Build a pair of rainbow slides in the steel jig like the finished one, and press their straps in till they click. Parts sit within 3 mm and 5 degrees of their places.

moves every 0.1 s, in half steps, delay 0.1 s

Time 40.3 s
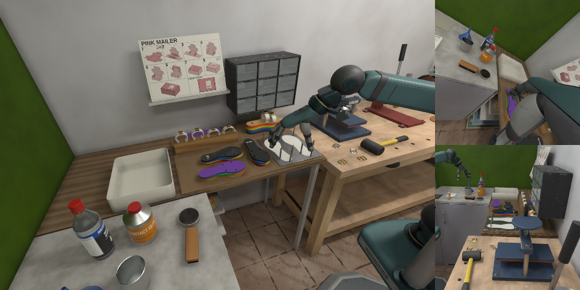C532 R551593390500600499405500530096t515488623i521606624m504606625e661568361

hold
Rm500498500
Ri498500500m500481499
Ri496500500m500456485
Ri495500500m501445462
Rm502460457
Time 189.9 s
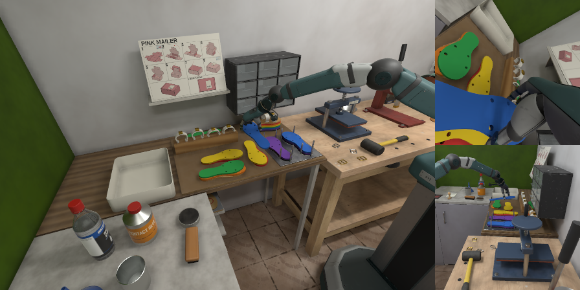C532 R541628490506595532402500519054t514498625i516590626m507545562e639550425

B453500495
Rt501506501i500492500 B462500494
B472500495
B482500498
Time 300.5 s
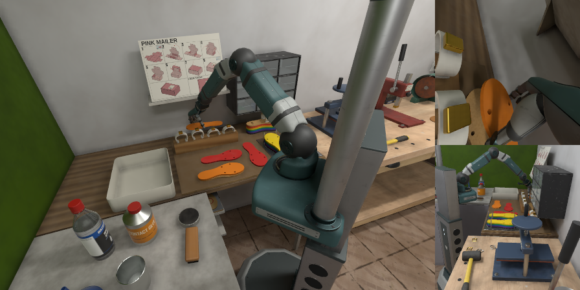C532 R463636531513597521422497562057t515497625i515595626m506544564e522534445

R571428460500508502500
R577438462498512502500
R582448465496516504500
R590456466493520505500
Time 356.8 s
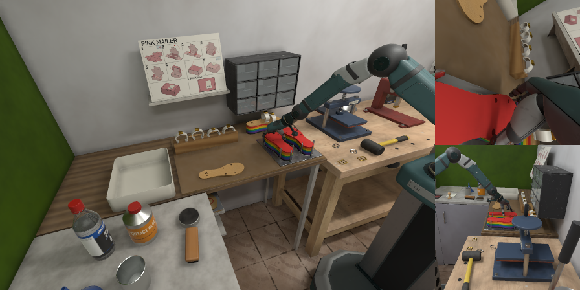C532 R568650499515591539407500536070t515489623i516606624m506544573e630540423

hold
hold
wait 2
R502482499t500499500i500501500
R498466492
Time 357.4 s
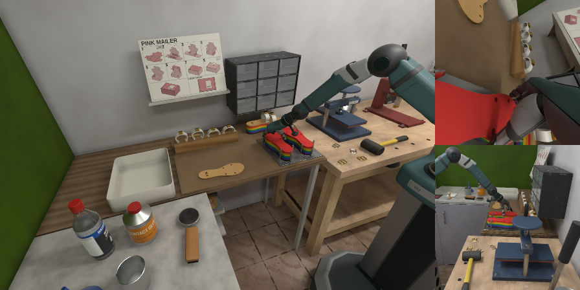C532 R568649499515591539407500536071t515489623i515605624m506544574e630539423

R480462460497496502500
R460468424496494505500
R448474400494492506500
R445478391493490507500
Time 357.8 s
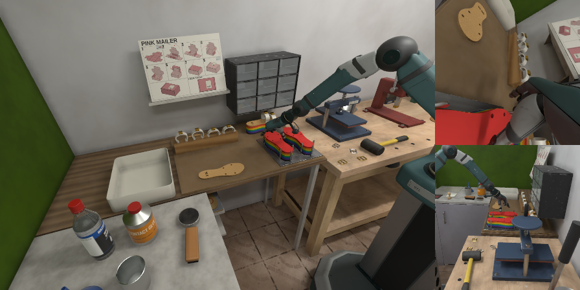C532 R561642486511592537405498532071t515488623i515605624m506544574e630532415

R442480387493488507500
R440480387493488507500
R439482385491488505500
R440484384491488505500
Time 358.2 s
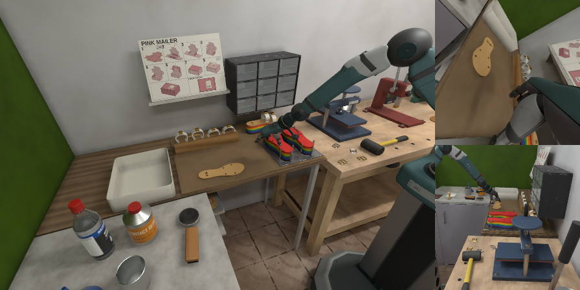C532 R549638462503594533403495524071t515488623i515605624m506544574e628527404

R441486386491488505500
R441486386491488505500
R440486384491488505500
R440486384491488505500
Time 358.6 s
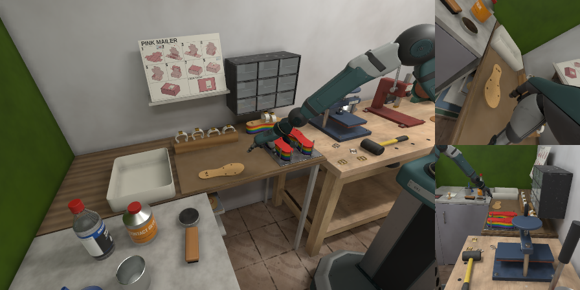C532 R537635438497596527401492515071t515488623i515605624m506544574e625525395

R440486384491488505500
R440486384491488505500
R439486382490488504500
R442488387490488504500
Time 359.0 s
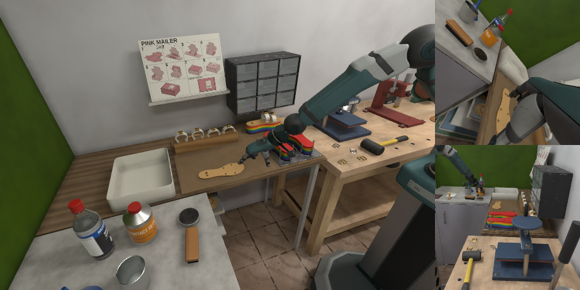C532 R524632414491598520401490507071t515488623i515605624m506544574e622525387

R452490407492492502500
R467492431494494501500
R481494462497496502500
R493498485
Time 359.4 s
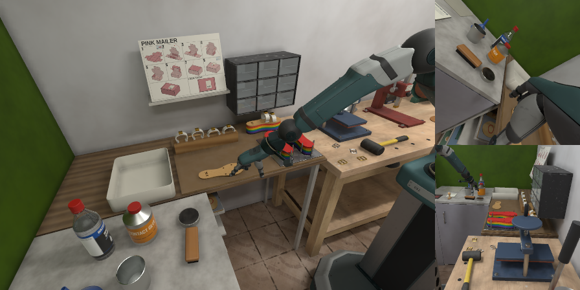C532 R517630400489598515401489502071t515488623i515605624m506544574e619526382

hold
hold
hold
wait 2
B503500497
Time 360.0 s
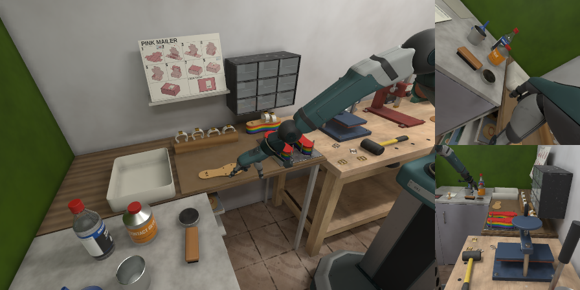C532 R516630399489598515401488502071t515488623i515605624m506544574e619526382

B511500490
B520500482
B529500478
B537500474
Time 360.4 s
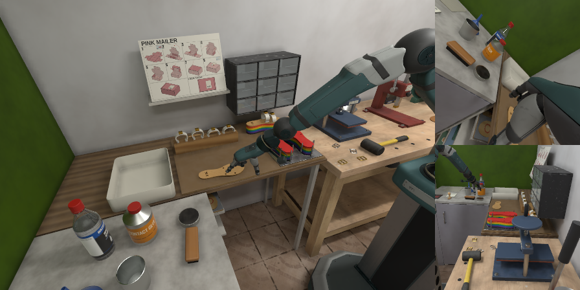C532 R511630408490598516401488508071t515488623i515605624m506544574e612526384

R498500501 B544499465
B551499457
R498502504 B557498451
B562498445
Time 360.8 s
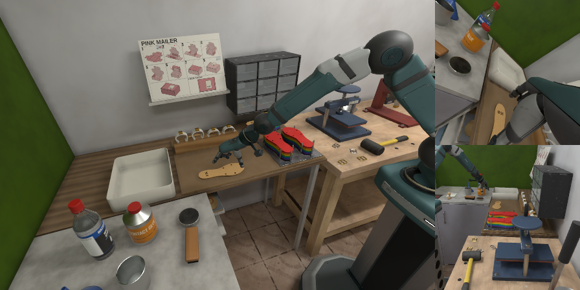C532 R496630425492598517403488521071t515488623i515605624m506544574e593527388

B566497440
B569497437
B570497434
B570497434
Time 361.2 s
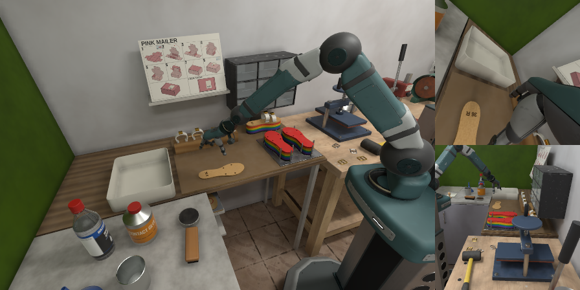C532 R480630453495598518409488539071t515488623i515605624m506544574e569527398

R502500501 B570496433
B568496434
B565497438
B561497443
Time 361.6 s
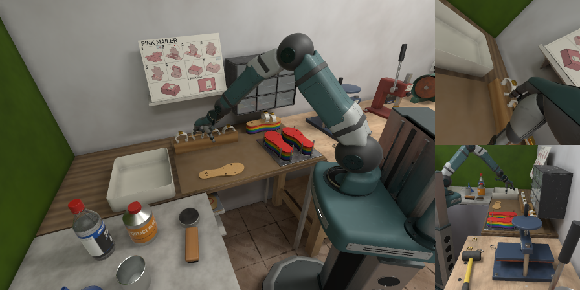C532 R470630484499598519418489556071t515488623i515605624m506544574e547527413

B556497446
B549498452
B542498461
B535499467
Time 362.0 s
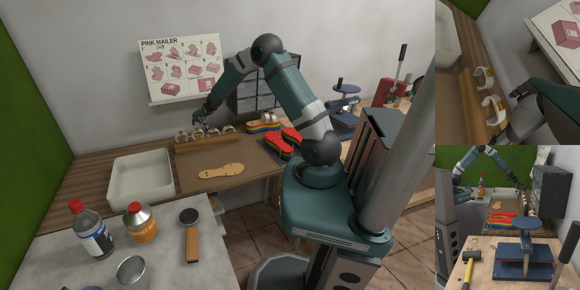C532 R468630509502598519427489567071t515488623i515605624m506544574e533527427

B526499475
R501500498 B517499484
R501498496 B508500491
hold
